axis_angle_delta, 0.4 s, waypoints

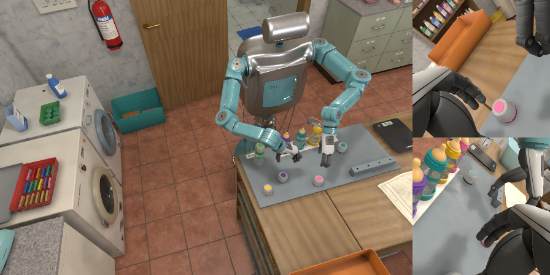R 560 -157 1007, 0 -1 -100, 20 98 -1, 59, tips 15 10 124, 21 83 125, 4 84 125. L 602 4 1002, -1 1 -100, -94 35 1, 59, tips 16 -10 124, 21 -84 126, 4 -84 125. Base. Camera 1176 -623 2063, -64 10 -76, 26 96 -9

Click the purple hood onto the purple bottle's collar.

right position: 2.5 -1.5 -8.0; rotation: 0.00 -0.02 1.00 12.0; gripper: 5.9; thumb: 0.0 0.0 0.0; index: 0.0 0.0 0.0; middle: 0.0 0.0 0.0
left position: 5.7 -2.2 -6.3; rotation: -0.03 -0.04 -1.00 9.7; gripper: 5.9; thumb: 0.0 0.1 0.0; index: 0.0 0.0 0.0; middle: 0.0 0.0 0.0
base: 0.0 0.0 0.0
